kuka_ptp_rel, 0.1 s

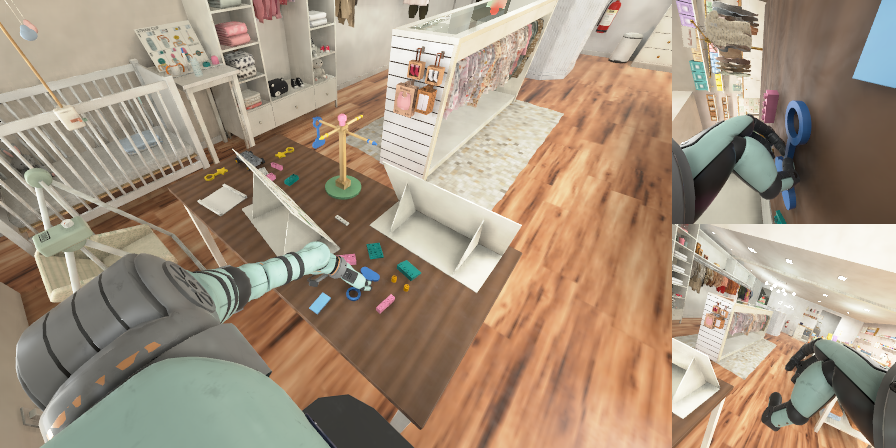R joints 32 82 -24 129 58 -51 91, 481 -236 440, 37 45 -81, 92 -7 38, 22, tips 13 15 90, 14 63 91, 6 36 62. L joints 16 36 -25 54 123 -49 -130, 469 316 2, 61 -2 -80, -5 100 -6, 0, tips 15 -29 90, 16 -45 92, 5 -37 56. Torso joints 337. Base. Head 42 44. Camera 74 54 750, 51 48 -72, 67 -74 -3

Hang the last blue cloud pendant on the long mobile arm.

R: GRIP(22.7)
L: PTP_REL {A1 -0.11, A2 0.25, A3 -0.10, A4 0.54, A5 -0.17, A6 0.15, A7 0.42}
